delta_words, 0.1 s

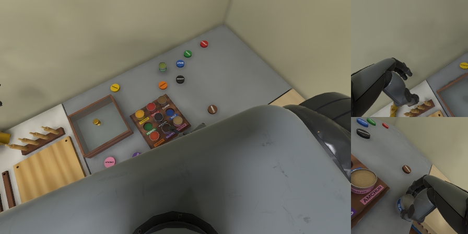R 109 705 178, 1 100 -1, 75 0 66, 41, tips 17 16 124, 26 74 125, 6 73 125, -13 40 67. L -533 380 222, 1 100 1, 56 1 -83, 53, tips 17 -12 124, 27 -81 125, 6 -81 125, -13 -41 66. Base. Head -23 69. Camera 749, 0 93 36, 100 0 0

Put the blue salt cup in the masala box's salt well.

R right 0 close 16t500513498i500496499m500496498r500500497 L right 0 close 1t500500500i500500500m500501500r500500500 B500500500
